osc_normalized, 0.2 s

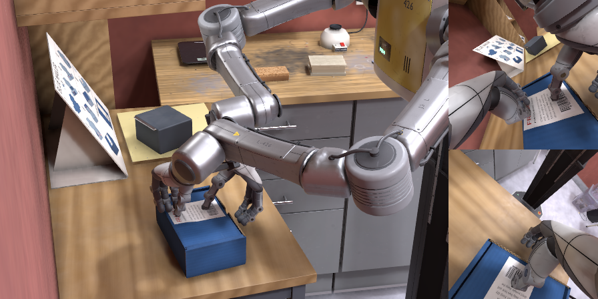R 547 64 54, 51 3 -86, -86 -5 -51, 76, tips 11 3 133, 25 95 135, 6 95 135, -11 96 131. L 660 79 88, 4 -13 -99, -26 96 -14, 5, tips 17 -40 134, 25 -61 135, 6 -61 135, -11 -61 131. Base. Camera 896 1332 911, -23 -85 -47, -96 27 -1

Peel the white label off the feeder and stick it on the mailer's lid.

[-0.070, -0.012, -0.005, 0.000, 0.000, 0.000, -0.18, 0.003, 0.011, 0.006, 0.000, 0.000, 0.000, 0.000, 0.000, 0.000, 0.000, 0.000, 0.000, -0.031, -0.005, -0.001, 0.000, 0.000, 0.000, 0.71, 0.000, 0.000, 0.000, 0.000, 0.000, 0.000, 0.000, 0.000, 0.000, 0.000, 0.000, 0.000, 0.000, 0.000, 0.000]
